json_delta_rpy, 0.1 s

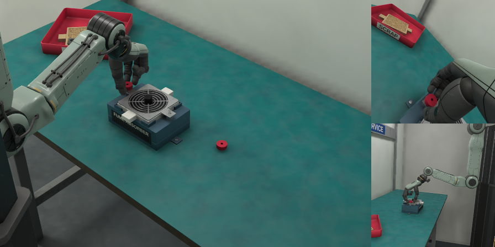R 510 -118 101, 0 0 -100, 99 -14 0, 32, tips 19 31 149, 30 82 150, 8 82 150, -13 49 80. Base. Camera -693 -530 992, 76 16 -63, 21 -98 1

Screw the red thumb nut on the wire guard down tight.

{"arm": {"position": {"x": 0.5, "y": 0.0, "z": 0.0}, "rotation": {"roll": 0.0, "pitch": -0.1, "yaw": 6.3}}}
